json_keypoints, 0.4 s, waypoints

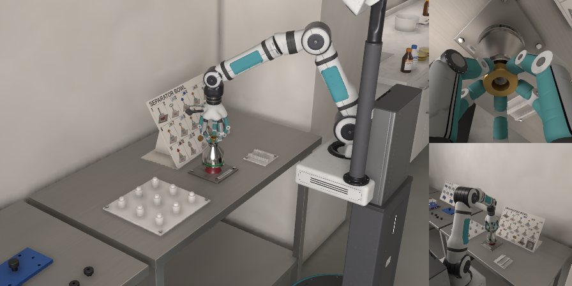R 531 218 1025, 0 0 -100, -8 -100 0, 35, tips 0 -26 146, 24 -8 145, 16 21 146, -15 21 146, -24 -8 145. Base. Camera -692 1875 2007, 53 -72 -44, -80 -59 1
{"arm": {"points": [531.0, 217.7, 1144.5, 533.2, 245.3, 1024.5, 528.7, 190.1, 1024.5], "thumb": [0.0, -25.5, 145.8], "index": [24.2, -8.3, 145.5], "middle": [15.7, 20.9, 145.6], "ring": [-14.8, 20.6, 145.5], "little": [-24.5, -8.1, 145.4]}, "base": [0.0, 0.0, 0.000]}

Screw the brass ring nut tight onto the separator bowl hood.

{"arm": {"points": [530.4, 217.5, 1142.5, 551.0, 234.9, 1022.5, 509.6, 200.0, 1022.5], "thumb": [0.0, -26.6, 145.8], "index": [24.8, -8.4, 146.0], "middle": [15.7, 21.4, 146.1], "ring": [-14.9, 21.1, 146.1], "little": [-25.1, -8.3, 145.9]}, "base": [-0.1, 0.2, 0.000]}
